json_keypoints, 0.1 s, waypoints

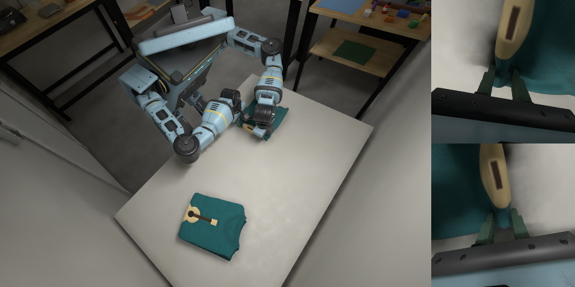R 395 -9 839, 14 13 -98, 0 -99 -13, 29. L 536 -9 838, 1 13 -99, 0 99 13, 29. Base. Camera 776 -514 1726, -40 32 -86, 78 61 -13
{"right": {"points": [378.7, -24.6, 956.6, 395.1, 15.7, 842.1, 394.9, -32.8, 835.5]}, "left": {"points": [534.8, -24.9, 957.4, 536.0, 15.3, 841.7, 536.0, -33.5, 835.2]}, "base": [0.0, 0.0, 0.000]}

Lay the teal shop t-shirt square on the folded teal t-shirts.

{"right": {"points": [378.6, -19.3, 954.5, 394.7, 15.0, 838.9, 394.6, -23.5, 834.0]}, "left": {"points": [535.7, -18.9, 955.0, 536.5, 14.9, 838.2, 536.5, -23.7, 833.5]}, "base": [0.0, 0.2, 0.000]}
